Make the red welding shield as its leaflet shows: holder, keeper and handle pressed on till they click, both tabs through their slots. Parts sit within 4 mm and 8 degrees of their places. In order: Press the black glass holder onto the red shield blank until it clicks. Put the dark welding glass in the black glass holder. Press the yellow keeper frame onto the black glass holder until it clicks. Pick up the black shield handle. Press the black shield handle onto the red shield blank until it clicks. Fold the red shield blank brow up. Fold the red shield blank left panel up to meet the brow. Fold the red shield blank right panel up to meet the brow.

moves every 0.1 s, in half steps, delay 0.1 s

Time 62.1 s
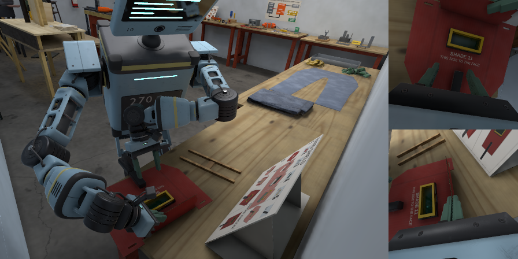C531 R489648365557567548564501424001e399615388 L477644407526591467425498434066e540584440

L599488479481500488500
L596494478483500487500
L598500477483498487500
L597506480483498487500e558484532
L589516483483500489500e549490531
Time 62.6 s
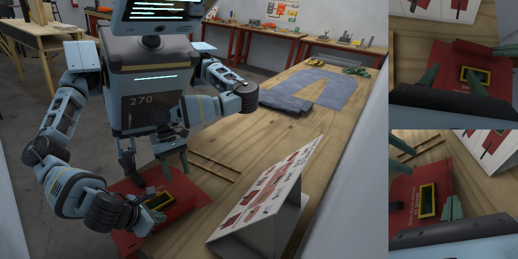C531 R489648365557567548564501423001e399615388 L504642401536580452425495434066e558579448

L575524484486500490500
L545532490491500493500
L518532496
L504520499
L499508498
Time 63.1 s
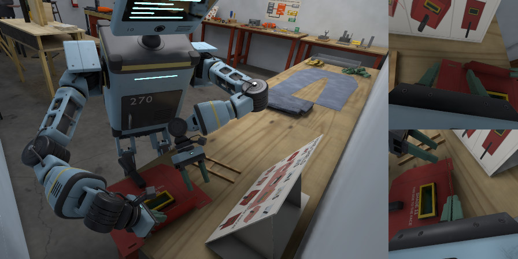C531 R489648365557567548564501424001e399615388 L518649398541573445424494435066e563582452

hold
hold
L500500500
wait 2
R500504500497500497500 L501512502
R500504500494500494500 L499526504
